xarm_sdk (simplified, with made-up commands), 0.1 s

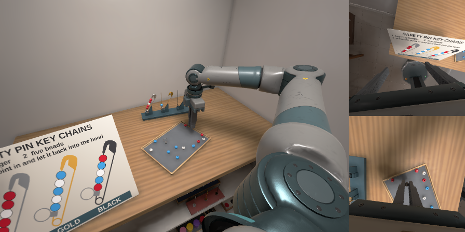R 466 -582 884, 0 0 -100, -85 52 0, 13. L 514 94 1172, 0 0 -100, 0 -100 0, 128. Base. Head -48 37. Camera 113 -67 1403, 54 -59 -60, -74 -67 0
right.set_servo_cartesian([466.0, -581.8, 883.5, -179.9, 0.1, -121.3])
right.set_gripper_position(89)
left.set_servo_cartesian([514.1, 94.1, 1171.7, -179.9, 0.1, 0.1])
left.set_gripper_position(850)
base.move(0.0, 0.0, 0.0)
head.move(-47.6, 36.9)

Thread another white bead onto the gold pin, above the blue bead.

right.set_servo_cartesian([491.4, -583.9, 939.4, -180.0, 0.0, -121.4])
right.set_gripper_position(76)
left.set_servo_cartesian([514.2, 94.2, 1171.6, -180.0, 0.1, 0.1])
